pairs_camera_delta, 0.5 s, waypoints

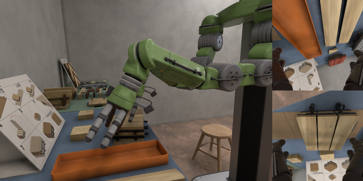R -40 98 761, -36 91 21, -3 21 -98, 126, tips 18 -90 136, 18 90 136, -18 90 136, -18 -90 136. L -88 127 469, -44 90 -3, -4 -5 -100, 126, tips 18 97 130, 18 -97 132, -18 -98 132, -18 97 132. Base. Camera 1125, -4 -98 -19

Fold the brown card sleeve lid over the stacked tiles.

R: position x=-26 y=-38 z=+106 rotation rx=+7.2 ry=-0.9 rz=+1.6 thumb thumb_x=+0 thumb_y=+2 thumb_z=+2 index index_x=+0 index_y=-2 index_z=+2 middle middle_x=+0 middle_y=-2 middle_z=+2 ring ring_x=+0 ring_y=+2 ring_z=+2 | L: position x=-33 y=+30 z=+56 rotation rx=-3.2 ry=+0.1 rz=+0.2 grip=-1 thumb thumb_x=+0 thumb_y=-1 thumb_z=+0 index index_x=+0 index_y=+1 index_z=+0 middle middle_x=+0 middle_y=+1 middle_z=+0 ring ring_x=+0 ring_y=-1 ring_z=+0 | base forward=+0 left=+0 turn_left=+0.0
